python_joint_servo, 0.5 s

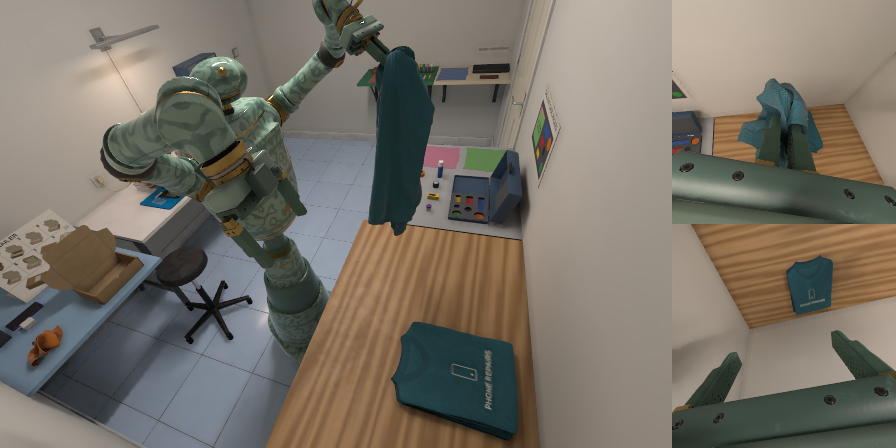R joints -24 137 29 55 164 -105 27, 492 -492 1555, 38 0 -93, -1 100 0, 110. L joints 125 17 -73 74 110 -100 71, 539 40 1652, 77 -26 -59, -34 -94 -2, 10. Torso joints 550. Base. Camera 742 -780 1884, -35 66 -67, 93 35 -14
right.servo_j([-0.416, 2.398, 0.501, 0.965, 2.860, -1.829, 0.474])
right.gripper.move(0.110)
left.servo_j([2.181, 0.303, -1.275, 1.297, 1.918, -1.754, 1.246])
left.gripper.move(0.010)
torso.move(0.550)
base.move(0.000, 0.000, 0.000)

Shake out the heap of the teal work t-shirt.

right.servo_j([-0.397, 2.393, 0.496, 0.988, 2.855, -1.827, 0.484])
left.servo_j([2.132, 0.335, -1.304, 1.432, 1.860, -1.708, 1.327])
left.gripper.move(0.005)
